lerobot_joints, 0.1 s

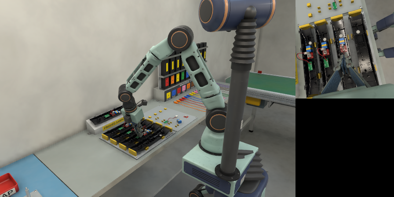R joints -27 22 -2 118 -25 48 130, 420 86 842, 6 -33 -94, -100 -6 -4, 0. Torso joints 255. Base. Camera -306 800 1448, 63 -68 -37, -74 -67 -3
{"j1.pos": -27.0, "j2.pos": 22.1, "j3.pos": -1.7, "j4.pos": 118.1, "j5.pos": -24.9, "j6.pos": 48.3, "j7.pos": 130.5, "grip.pos": 0, "t1.pos": 255.1, "forward.pos": 0.0, "left.pos": 0.0, "turn_left.pos": 0.0}

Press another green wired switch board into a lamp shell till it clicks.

{"j1.pos": -27.1, "j2.pos": 22.6, "j3.pos": -1.8, "j4.pos": 118.0, "j5.pos": -24.9, "j6.pos": 48.3, "j7.pos": 130.5, "grip.pos": 0, "t1.pos": 253.7, "forward.pos": 0.1, "left.pos": -0.1, "turn_left.pos": 0.0}
